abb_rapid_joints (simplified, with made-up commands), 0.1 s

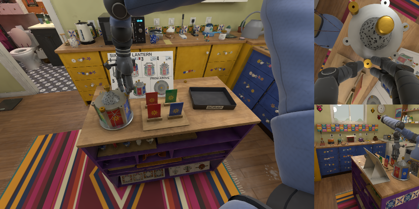R joints 122 21 -107 110 -68 27 159, 666 44 183, -2 10 -99, 92 39 2, 14, tips 0 -18 174, 15 19 176, -15 19 176. Torso joints 574. Camera 138 -18 555, 72 -13 -68, -18 -98 0
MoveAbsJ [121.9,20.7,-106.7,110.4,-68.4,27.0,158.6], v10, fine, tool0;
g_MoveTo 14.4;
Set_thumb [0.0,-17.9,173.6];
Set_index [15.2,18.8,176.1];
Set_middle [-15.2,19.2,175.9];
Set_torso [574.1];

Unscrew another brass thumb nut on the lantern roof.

MoveAbsJ [120.9,20.9,-106.8,110.6,-68.2,26.1,159.8], v80, fine, tool0;
g_MoveTo 27.5;
Set_thumb [0.0,-25.7,176.6];
Set_index [15.2,24.7,177.9];
Set_middle [-15.2,23.9,177.5];
